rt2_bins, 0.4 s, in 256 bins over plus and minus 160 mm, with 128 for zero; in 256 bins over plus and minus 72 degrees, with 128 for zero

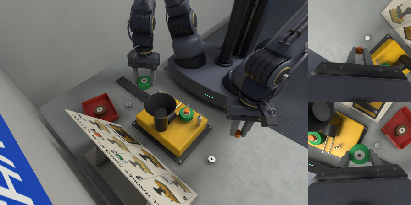R 380 -132 188, 18 10 -98, 52 -86 0, 55. L 347 249 192, 11 8 -99, 59 -80 0, 21. Base. Camera 710 280 676, -44 -48 -76, -70 71 -5

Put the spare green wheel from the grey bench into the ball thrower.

0 100 185 119 128 128 140 151 128 128 128 128 128 128 255 128 128 128
